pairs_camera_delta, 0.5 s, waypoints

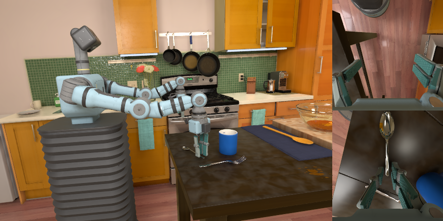R 149 179 827, 7 98 21, 81 -18 55, 20. L 103 32 1299, 5 98 21, -7 -21 98, 120. Camera 381, -5 -98 -21

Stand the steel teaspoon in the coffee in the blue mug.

R: position x=+1 y=+8 z=+2 | L: position x=+0 y=+0 z=+0
